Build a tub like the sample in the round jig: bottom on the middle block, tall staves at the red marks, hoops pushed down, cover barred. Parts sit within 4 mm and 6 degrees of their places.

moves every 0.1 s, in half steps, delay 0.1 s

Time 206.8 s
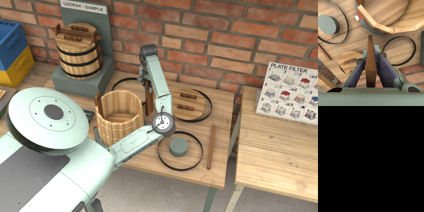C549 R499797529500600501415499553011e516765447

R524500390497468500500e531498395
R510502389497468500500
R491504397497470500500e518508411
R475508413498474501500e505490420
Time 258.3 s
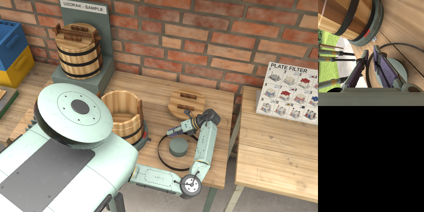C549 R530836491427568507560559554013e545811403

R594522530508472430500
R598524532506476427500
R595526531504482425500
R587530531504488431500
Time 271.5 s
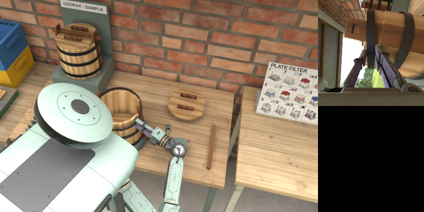C549 R487810485420488559500598521022e513843365

R499466498492500507500
R500462497487502506500
R502458499483502504500
R501460502481504503500
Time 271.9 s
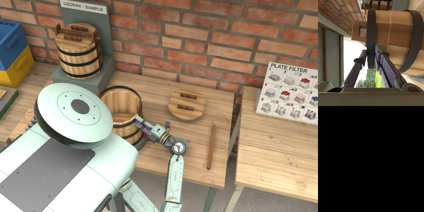C549 R486804485421490561498599513022e516838364

R500468500487502503500
R502482499493502504500
R502492499
hold
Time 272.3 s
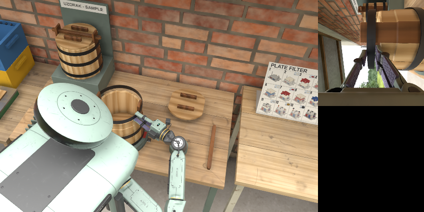C549 R487798485422496563497600502022e520828362

hold
R500498500503500503500
hold
hold
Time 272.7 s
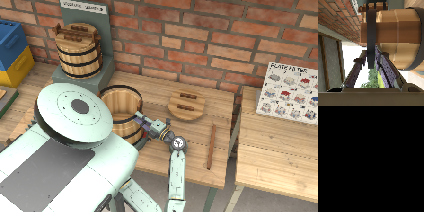C549 R487798485422496563496600502022e520828362

R500500500
R500506500
R500518500501504502500
R502530499
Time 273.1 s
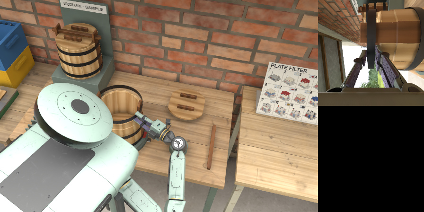C549 R487799485422496563496600502022e520829362

R500534500
R500532500500500497500
R498524501496500493500
R500516500492500491510
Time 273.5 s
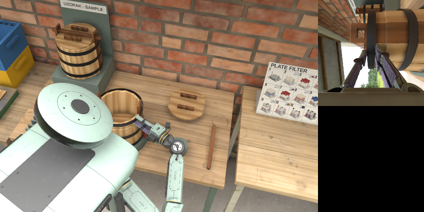C549 R487805485424497564498600502022e517832360

R500506500496500495504
R500502500
hold
R502500499501498502500
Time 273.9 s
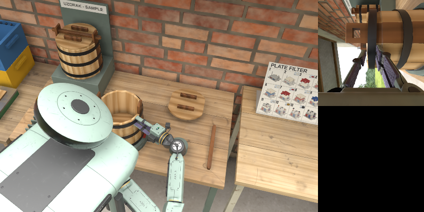C549 R487807485423502564502600499026e518829360

R503500497501496504500
R505506496
R503516497
R502522499
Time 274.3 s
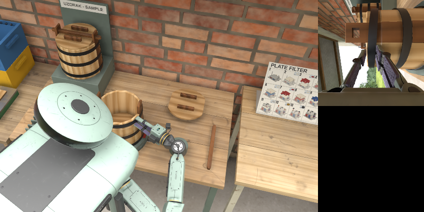C549 R487808485422500563500600500026e518830360

R500524500
R500518500
hold
R505504496
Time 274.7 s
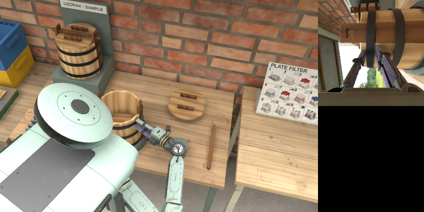C549 R487812484422499563499600500026e516832360

R514502488
R528496484502498499540
R541484483503496495540
R545486501509488479540
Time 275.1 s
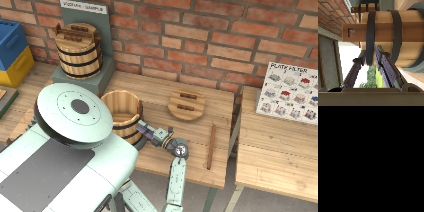C549 R491811482422500562500600501027e515832359

R548498528519478460540
R550512552527468445540
R550518565529462438540
R550520568527460440540
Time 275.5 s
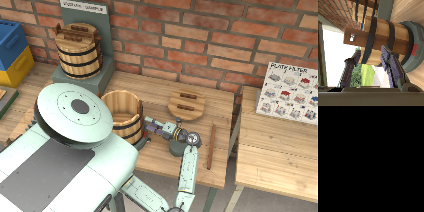C549 R501812488415516550528595516058e528827371

R551522572527460440540
R552524574529460441540
R554524575527458440539
R558524577525456439500e532426620
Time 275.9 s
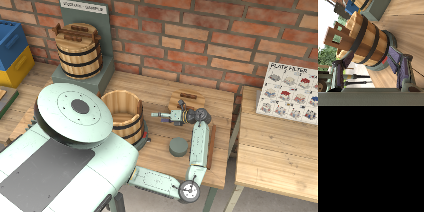C549 R512816502416545531554571545094e542817397

R559524578523456441500e521422616
R563524583523454438500
R566526586520456438500
R571528592518456438500
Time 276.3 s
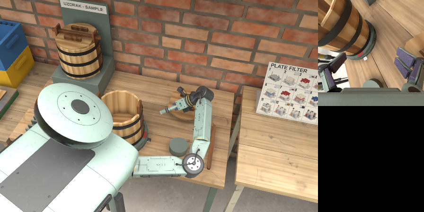C549 R525821518433573516558537573120e547802421

R574530595513456436500
R577530600511456436500
R580528603506458437500
R582530601500462439500
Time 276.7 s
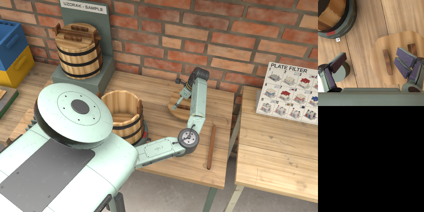C549 R540826538465593506541509591120e543790445

R576532595497466442500
R560538573496476456500
R535544544498488473500
R518542518500496487500
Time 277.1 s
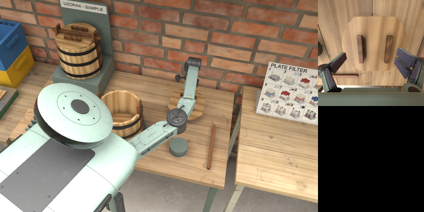C549 R553833554496600500523501597120e531784467

R508524506
R503508500
hold
hold
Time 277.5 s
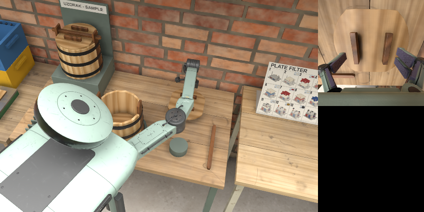C549 R554837556500600500522500598120e530786469

hold
hold
R497476500500500500460
R490454501500502503460
R460446500497512518460
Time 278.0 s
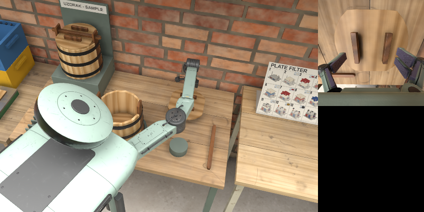C549 R554835556500600500522500598119e530785469

R428460499492524536460
R402472500486532549460
R388480498483536554460
R382484498476536555460
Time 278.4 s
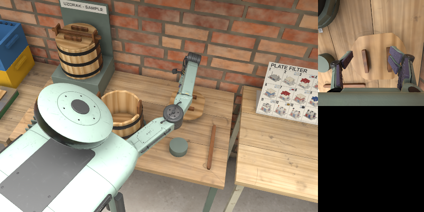C549 R539827556475597496537513592089e527783473

R381484497470534554460
R384486497466530553460
R384484497461530552460
R384484497455528552500
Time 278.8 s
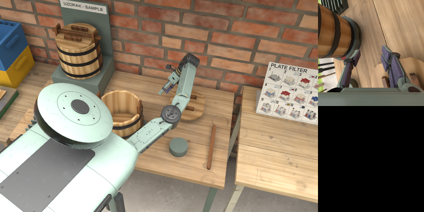C549 R516823555440579488546546576052e524789477

R384482497451524550500
R384484497449520549500e486552512
R387482497448518547500
R388482498444514545500
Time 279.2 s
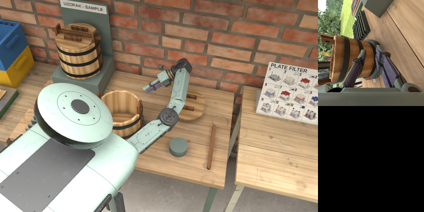C549 R492820555415548479534581547026e521799481

R390482497443510544500
R393486492444504540500
R408488484451502534500
R434492475471502522500
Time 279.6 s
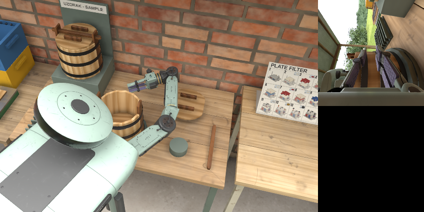C549 R470816554405513472510599510026e518812481

R456496467488502510500
R478498474
R491502487
hold
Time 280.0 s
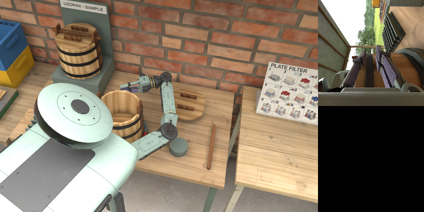C549 R462815548404503472503600501026e521821476

hold
hold
R497502490
R495502478
R496502474
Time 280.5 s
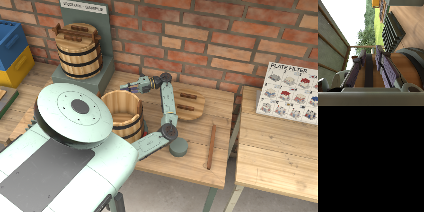C549 R462816548404503472503600501026e521822475

R497500479
R497502484
R498500489
R500496494
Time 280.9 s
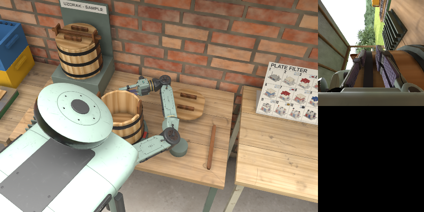C549 R461816543404503472503600501026e524824471

R500490497
R500488497500498500500
R500486497
R500486500
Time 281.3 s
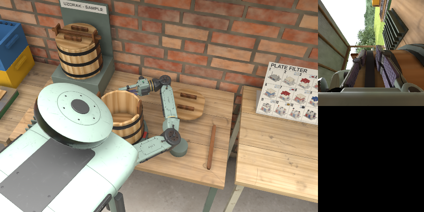C549 R461815542404504472503600501026e524824470

R500488500
R500488500
R500490500
R500490500
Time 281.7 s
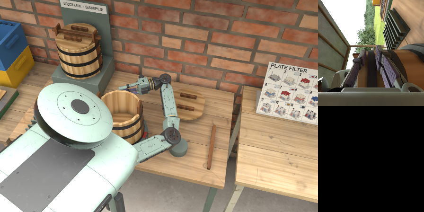C549 R461812542404504471503600502026e524823470

R500490500
R500490500
R500490500
hold
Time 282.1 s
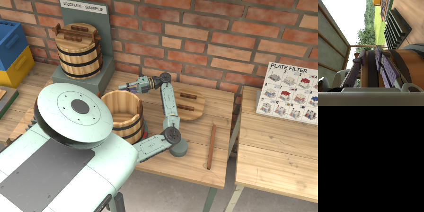C549 R461810542404504471503600501026e525822471

hold
hold
R500500503
hold
R500502503
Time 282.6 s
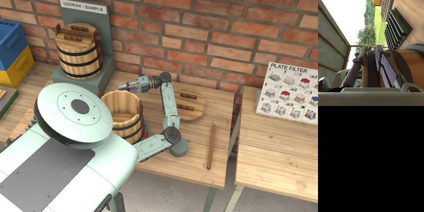C549 R461810543404504471503600501026e525821471

R500506500
R500508500
R500508500
R500506500
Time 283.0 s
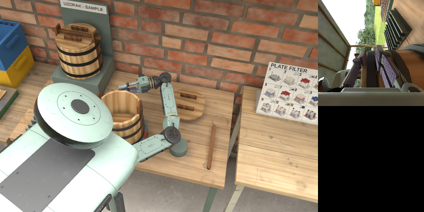C549 R461810543404503471503600501026e524822471

R500506503
R502506509
R502504517
R502502524
